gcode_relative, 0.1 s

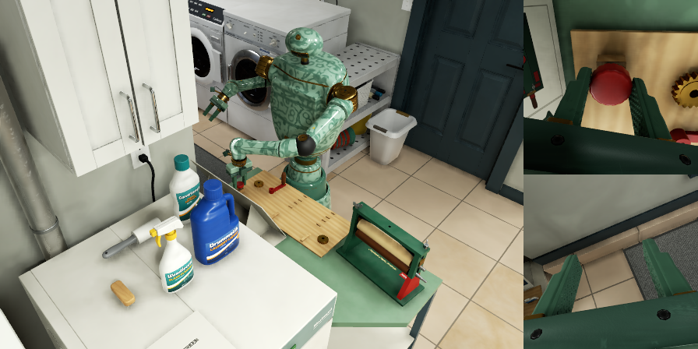R 240 -531 875, 74 -16 -65, -21 -98 1, 62. L 511 18 854, 0 0 -100, -98 22 0, 38. Base. Camera 1540 1156 2098, -57 -55 -61, -70 71 1

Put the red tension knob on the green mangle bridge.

T2 G91 G1 X-0.1 Y0.6 Z7.3 A0.0 B0.0 C0.0 S28.5
